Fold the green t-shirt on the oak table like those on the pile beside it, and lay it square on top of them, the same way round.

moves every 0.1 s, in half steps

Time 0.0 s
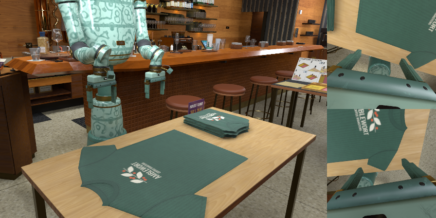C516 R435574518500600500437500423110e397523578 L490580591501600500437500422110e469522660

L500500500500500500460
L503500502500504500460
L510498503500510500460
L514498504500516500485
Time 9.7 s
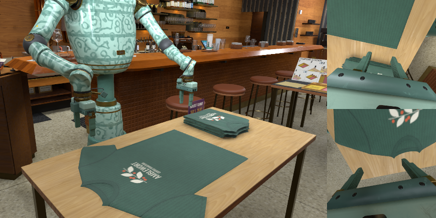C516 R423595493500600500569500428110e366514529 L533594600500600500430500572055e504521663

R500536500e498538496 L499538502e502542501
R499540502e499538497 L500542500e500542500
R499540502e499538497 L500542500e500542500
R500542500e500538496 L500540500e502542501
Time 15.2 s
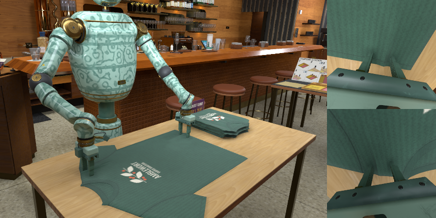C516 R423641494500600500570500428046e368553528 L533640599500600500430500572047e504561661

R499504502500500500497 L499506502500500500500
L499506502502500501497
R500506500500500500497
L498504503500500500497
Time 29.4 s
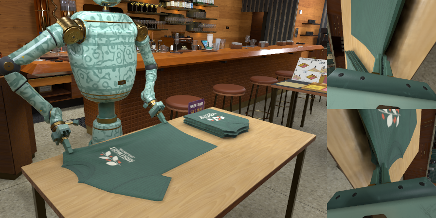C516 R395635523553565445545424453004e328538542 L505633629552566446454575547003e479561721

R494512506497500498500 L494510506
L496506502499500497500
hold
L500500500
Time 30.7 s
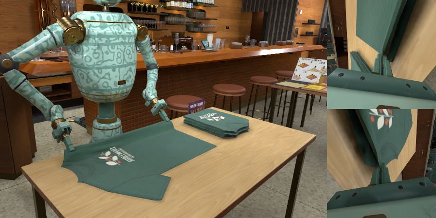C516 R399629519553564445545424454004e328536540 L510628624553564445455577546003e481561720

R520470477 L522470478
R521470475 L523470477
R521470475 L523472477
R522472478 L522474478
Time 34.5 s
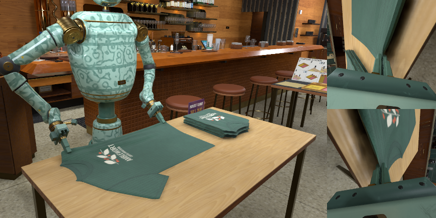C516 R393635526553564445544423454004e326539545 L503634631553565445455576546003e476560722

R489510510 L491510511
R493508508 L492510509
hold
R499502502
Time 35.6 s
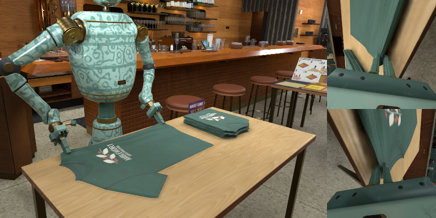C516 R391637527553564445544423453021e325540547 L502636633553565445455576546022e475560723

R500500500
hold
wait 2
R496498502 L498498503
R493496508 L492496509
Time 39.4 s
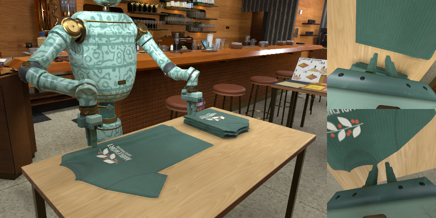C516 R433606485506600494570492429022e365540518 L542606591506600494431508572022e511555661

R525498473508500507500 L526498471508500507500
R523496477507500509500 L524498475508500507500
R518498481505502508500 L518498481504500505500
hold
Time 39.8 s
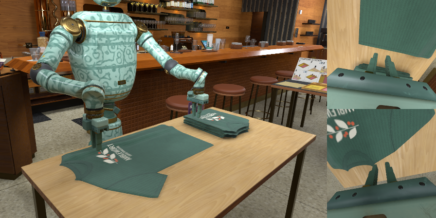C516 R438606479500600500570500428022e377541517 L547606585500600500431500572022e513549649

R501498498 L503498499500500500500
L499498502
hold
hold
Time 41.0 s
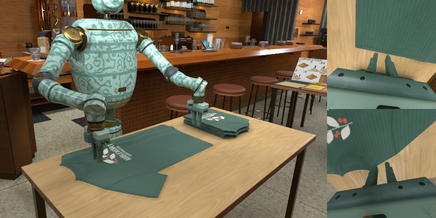C516 R438619479500600500569500428022e377552515 L548619585500600500431500572022e513561649

R499538502e497536494 L499538502e506544501
R499538502e497536494 L500540500e506544501
R500538500e497536494 L502540501e506544501
R500536500e496534491 L502536501e508544502
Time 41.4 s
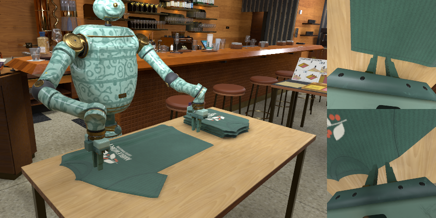C516 R438627479500600500569500428022e376559514 L548627585500600500431500572022e514571649

R500526500e493530489 L500526500e511542504
R500512500e492518490 Le510528506
hold
hold
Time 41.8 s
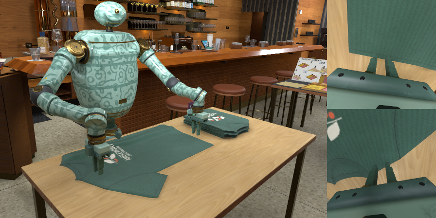C516 R438631479500600500569500428022e375563512 L548631585500600500431500572022e516577650

hold
hold
R500506500500500500533 L500506500500500500533
R499512502 L500512500
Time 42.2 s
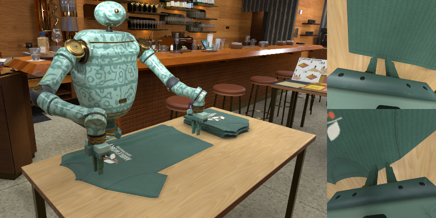C516 R438631479500600500569500428033e375563512 L548631585500600500431500572030e516576650

R500520504 L499518502
R501524503 L500520500
R499524502500498500500 L500522500
R497524501 L498522499500498500500
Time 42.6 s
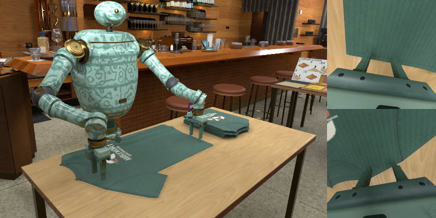C516 R438636479500600500570500428055e376565513 L548635585500600500431500572055e515577649

R499520502 L498518499
R499516502 L500512500
L500506500
hold
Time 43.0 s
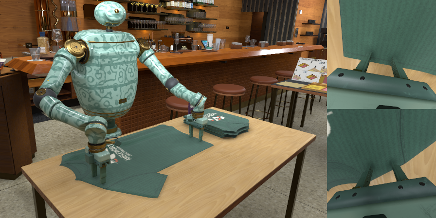C516 R438640480500600500570500429055e377567514 L548638585500600500430500572055e515577649

L499500502
hold
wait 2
R500502500 L500500500
R500504500 L500504500
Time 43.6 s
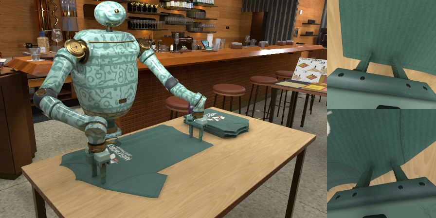C516 R438640480500600500570500429055e377567514 L548639585500600500430500572055e515577649

R501504503 L500506500
R499504502 L499506502
R499506502 L499506502
R500506500 L499506502
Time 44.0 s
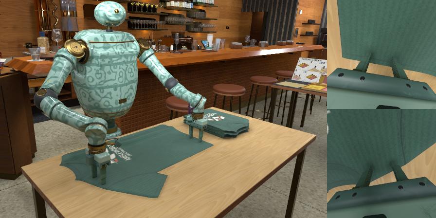C516 R438641480500600500570500428055e377567515 L548640585500600500430500571055e514578649

R500506500 L500506500
R500506500
L499506502
hold
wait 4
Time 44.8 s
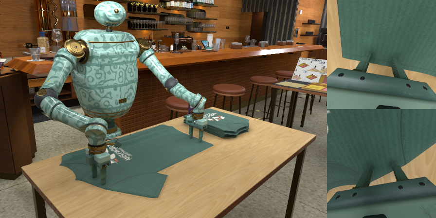C516 R438641480500600500570500428055e378568515 L548640585500600500430501571055e514577648

R500506500500500500497 L499506502502500501497
R500506500500500500508
R500504500500500500497 L500504500500500500497
hold
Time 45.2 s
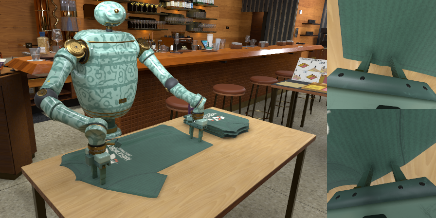C516 R438641480500600500570500428050e378568515 L548640585500600500430501571050e514577648

R500506500500500500497 L499506502502500501497
hold
R499504502500500500497 L499506502500500500497
hold
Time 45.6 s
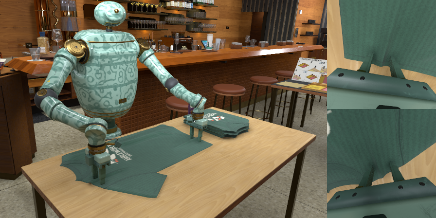C516 R438641480500600500570500428044e378567515 L548640585500600500430501571044e514577648

R500506500500500500497 L499504502502500501497
L499506502
R500506500500500500497 L499506502500500500497
hold
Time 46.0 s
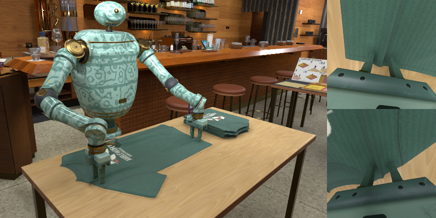C516 R438641480500600500570500428039e378568515 L548640585500600500430501571039e514577648

R500504500500500500497 L499506502502500501497
hold
R500506500500500500497 L499506502500502500497
L499504502
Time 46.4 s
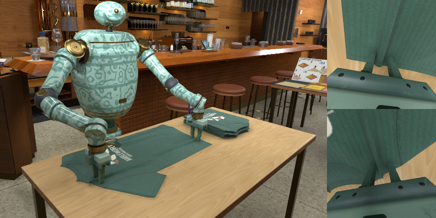C516 R438641480500600500570500428033e378567515 L548640585500600500430501572034e514577648

R499506502500500500497 L499506502502500501497
hold
R500506500500500500497 L499506502500500500497
L499506502500500500500
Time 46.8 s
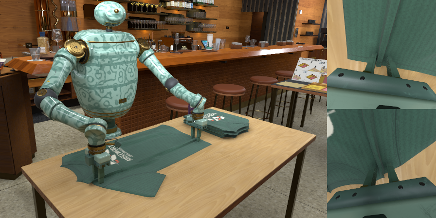C516 R438641480500600500570500428028e378567515 L548640585500600500430500572028e514577648

R500506500500500500497 L499504502502500501497
hold
R500506500500500500497 L500506500500500500497
hold
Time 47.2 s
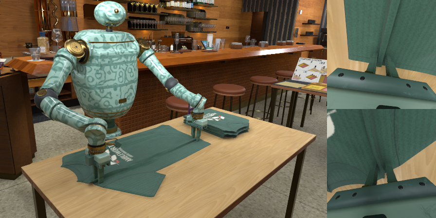C516 R438641480500600500570500428023e378567515 L548640585500600500430500572023e514577648

R499504502500500500497 L499506502500500500497
hold
R500506500500500500497 L499506502502500501497
hold
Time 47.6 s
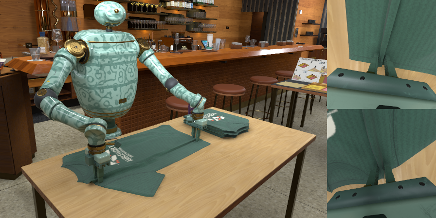C516 R438641480500600500570500428018e378567515 L548640585500600500430501572018e514577648

R502506501500500500497 L499506502500500500497
hold
R500506500500500500497 L499506502500500500497
hold
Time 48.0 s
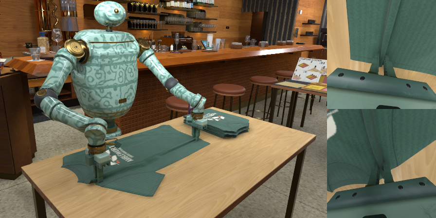C516 R438641480500600500570500428013e378568515 L548640585501600500430501572013e514578648

R500506500500500500497 L500506500502500501497
hold
R499506502500500500497 L499506502500500500497
L499506502500500500500
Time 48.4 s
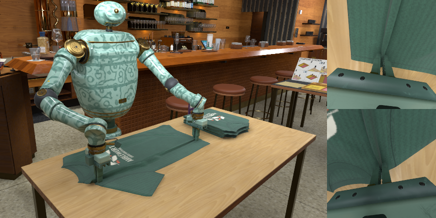C516 R438641480500600500570500428005e378567515 L548640585500600500430500571008e514577648

hold
L499504502502500501497
hold
L499506502
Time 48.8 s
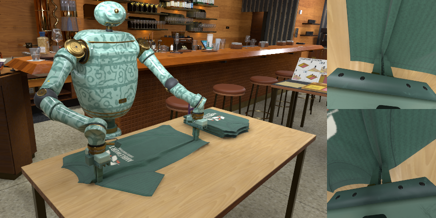C516 R438641480501600500570500428005e377567515 L548640585500600500430500571004e514577648

hold
hold
L501506503500500500508
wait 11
R497498505499500502497 L497498505500500500492
R493492508 L493490508
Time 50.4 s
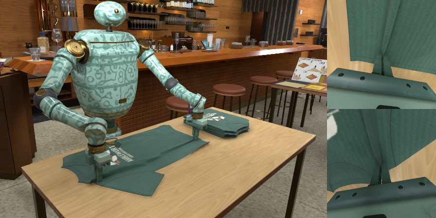C516 R438641480500600500570500428004e377567515 L547640585500600500430500572003e514578649

R489482510 L491482511
R488476512 L491476511
R488474512 L488474512502500501500
R488472512 L487472513
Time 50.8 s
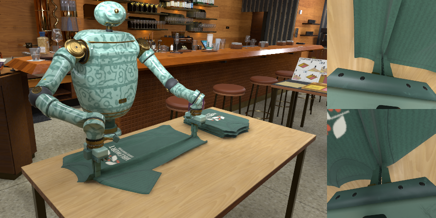C516 R436636482500600499570500428004e373565514 L545635587500600500430500572003e515579653

R486468515 L486470515
R484466519502500501500 L485468517500502500500
R482466519 L483464518
R482464519 L482464519
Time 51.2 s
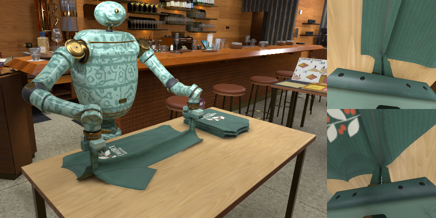C516 R432629486500600500570500428004e367561513 L542627591501600500431501572003e516579657

R482462519 L481462521502500501500
R481460521 L480460523
R477460523 L480460523
R474460524 L479460525
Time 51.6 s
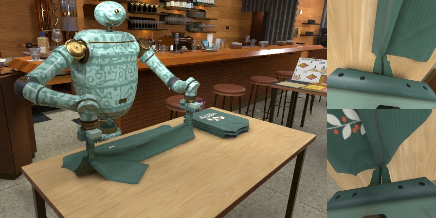C516 R428620491500600500570500428004e361554512 L537619596500600500431500572003e518579663

R475458527 L476458525
R475458527 L476456525
R475456527 L475456527
R473458526 L474456529
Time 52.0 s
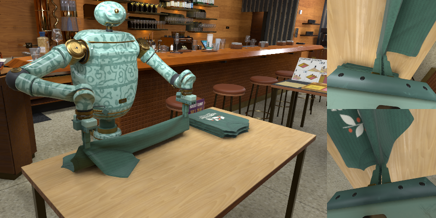C516 R422611496500600500570500428004e353546512 L532610601500600500431500572003e522575669

R472458528 L474458529
R471460529 L474460529e520474526
R471460529 L474460529
R471462529 L473460530
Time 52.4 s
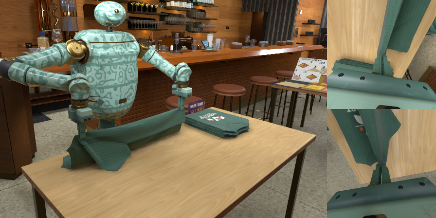C516 R416603502500600500570500428004e347536513 L526602607500600500431500572003e527569675

R471462529 L471462529
R472464528 L471464529
R472466528 L474466529
R472468528 L475468527
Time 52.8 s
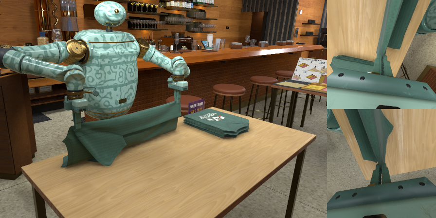C516 R411595508499600500570500428004e341524515 L520594614500600501431500572003e531561681

R474470529 L475470527500500500500
R475472527 L475470527e509476517
R476474525 L476472525e508480514
R477474523 L477474523
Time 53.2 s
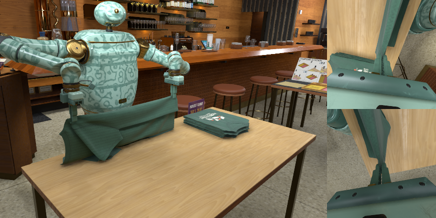C516 R405589514499600500570500429004e337513519 L515589619500600500431500572003e533556684

R478476522 L480478523
R479480520 L481480521
R482482519500502500500 L482482519
R483484518 L483484518
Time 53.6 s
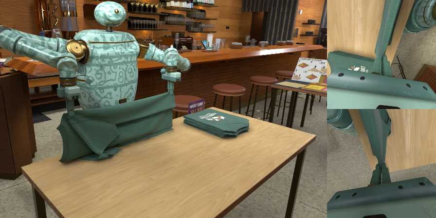C516 R401585518499600500569500428004e334505524 L511584623500600500431500572003e534552687

R484486516 L486486515
R487488513 L487488513
R493492508 L493492508
hold
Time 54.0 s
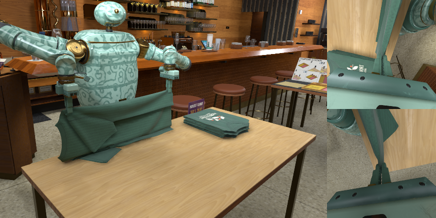C516 R399583520499600500569500428004e333501527 L509582625500600500431500572003e535549689

hold
hold
hold
hold
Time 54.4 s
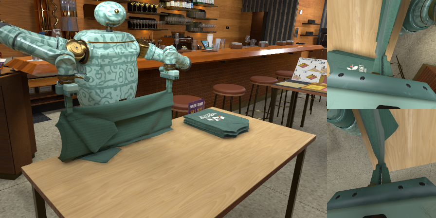C516 R399583520499600500569501428004e333501527 L509583625500600501431500572003e535549689

hold
hold
hold
hold
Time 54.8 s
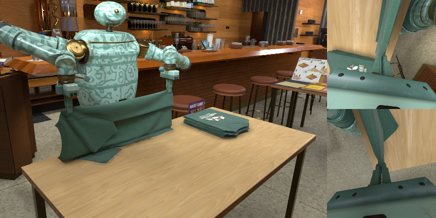C516 R399583520499600500569501428004e333501527 L509583625500600501431500572003e535549689

hold
hold
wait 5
R499504497 L500504500
R500510496 L501512498
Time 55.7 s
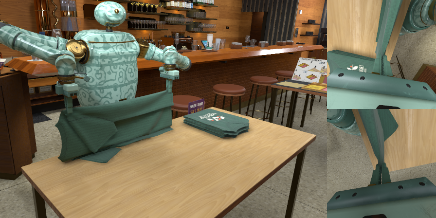C516 R399584520499600500569501428004e333501527 L509583625500600501431500572003e535549689

R503516495 L504516498
R503516495499500497500 L505516496
R504516493 L505516496
R505514491 L508516495498498499500
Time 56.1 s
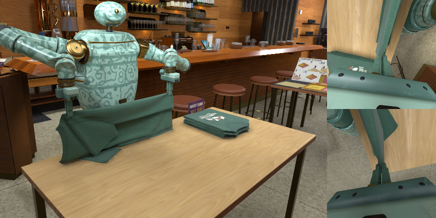C516 R400587519500600500569500428004e333503526 L510587624500600501431499572003e534552689

R509516489 L510516492
R512516488 L512516488500500500500e491522495
R514516485 L514516485
R516516484 L516516484
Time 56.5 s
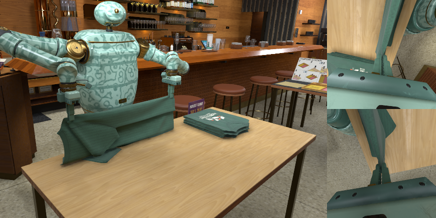C516 R402591516500600500569500428004e335508522 L512590622500600500431500572003e532556687

R517518482 L517518482
R518518481 L517520482
R517520482 L517522482
R516522484500498500500 L517522482500500500500
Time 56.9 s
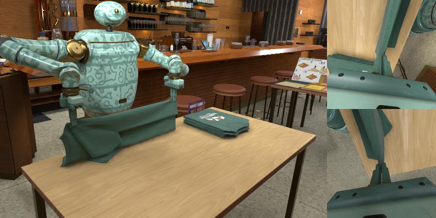C516 R406595512500600500569500428004e338515518 L516594618500600500431499572003e531560685

R516524484501498503500 L516524484
R517526482501500503500 L516526484502500501500
R517528482 L516530484e486528485
R516530484502500501500 L516530484502500501500e483530485
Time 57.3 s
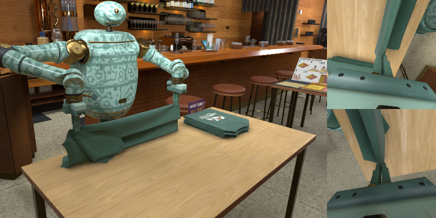C516 R410601508499600501570501428004e341525515 L520600614499600502431498572003e529565682

R514532485 L514530485
R515532483502500501500 L515532486502500501500
R515532483501500503500 L515534486
R516532484 L516532484502498501500
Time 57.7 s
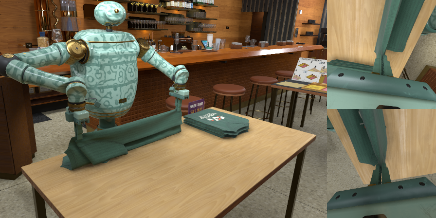C516 R413608505498600503570504428004e345534513 L523607611497600503431496572003e525571679

R516534484 L516532484
R517532482502500501500 L516532484502500501500
R517532482 L517534482
R518530481501500503500 L517532482501500503500e479526476
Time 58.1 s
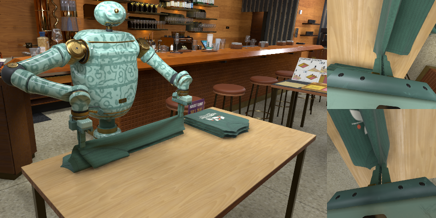C516 R417615501497600504570505428004e350542513 L527615607496600504430494572003e522575675

R518530481501500503500 L517530482
R518528481 L517528482502500501500
R518526481503500502500 L518524481503500502500
R519524479504500505500 L519524479505500503500
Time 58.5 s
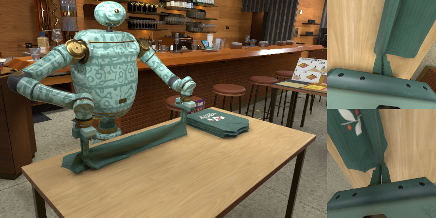C516 R421621497495600506569508428004e356550512 L531621603494600506431492572003e519579669

R519522479504500505500 L519522479505500503500
R521520480504500505500 L519522479504500505500
R521520480504500505500 L519520479504500505500
R521520480504500505500 L520520482504500505500
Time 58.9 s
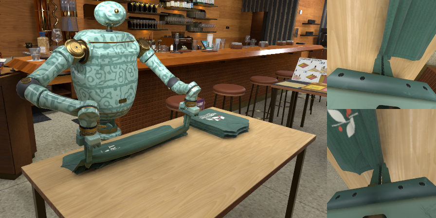C516 R425626492491599510569513429004e364556512 L535626598490599510431486571003e518578661

R519520479504500505500 L520520482505500503500
R518518481504500505500 L518518481505500503500
R517516482502500504500 L517516482505500503500
R517516482502500504500 L517516482502500504500
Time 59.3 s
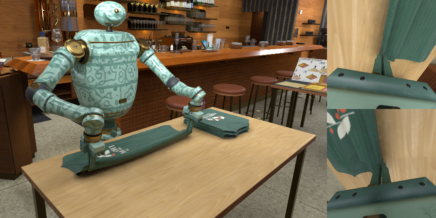C516 R429631488488598513568518429004e372561511 L539630594487598514432481570003e517577652

R517514482502500504500 L515516483502500504500
R515514483502500504500 L515514483503500502500
R514514485502500504500 L515514486503500502500
R513514487 L514512488
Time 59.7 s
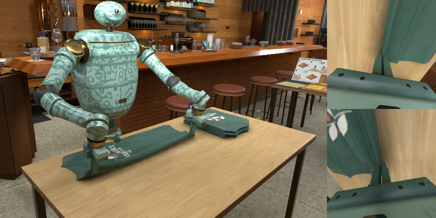C516 R433634484485598516568522430004e381563512 L543634590484597516432478570003e516573644

R513512487502500501500 L513512487502500501500
R512510488502500501500 L512510488503500502500
R512508488502500504500 L509510489
R511508490 L509510489502500501500
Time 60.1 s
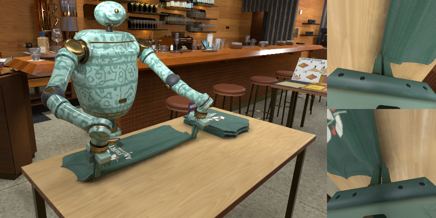C516 R435637482483597518567524430004e387565512 L545636588483597518432475569003e515569637

R510508492 L510508492502500501500
R507506492502500501500 L507506492502500501500
hold
R501500498
